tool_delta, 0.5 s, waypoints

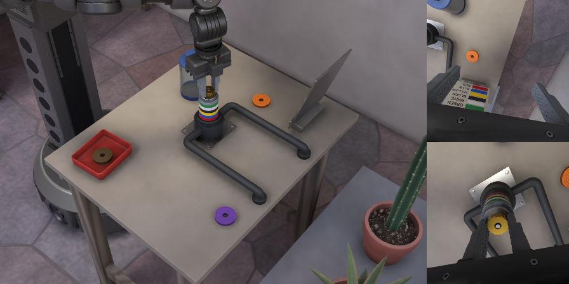R -11 964 1062, 0 100 0, 83 0 55, 28. L 147 793 1299, 0 100 0, 62 0 79, 110. Base. Camera 1119, 0 74 67, 100 0 0

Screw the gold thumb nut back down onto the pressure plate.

R501500500500500499522 L500500500 B500500500
